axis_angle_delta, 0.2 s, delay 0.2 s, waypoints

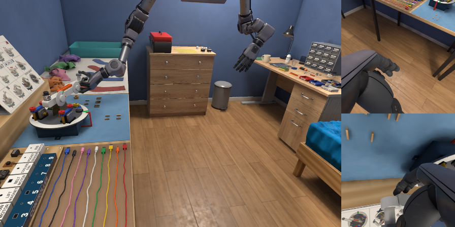R 167 -732 161, -26 -96 7, 58 -21 -78, 76, tips 14 -4 124, 23 76 125, 5 97 125, -11 40 66, -27 38 59. L 180 211 268, -53 -26 -81, -77 55 32, 96, tips 15 12 123, 26 -105 124, 5 -106 125, -16 -106 122, -40 -102 103. Base. Camera 1362 -468 568, -86 20 -46, 20 98 5

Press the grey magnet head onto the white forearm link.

right position: 0.1 0.0 -0.4; rotation: -0.03 0.58 -0.81 0.3; gripper: 1.5; thumb: 0.2 4.5 -0.4; index: -0.1 -1.8 -0.4; middle: 0.0 -2.1 -0.2; ring: 0.0 0.0 -0.3; little: 0.0 0.0 -0.3
left position: 0.1 0.1 0.0; rotation: 0.19 0.16 0.97 0.3
base: 0.0 0.1 0.0
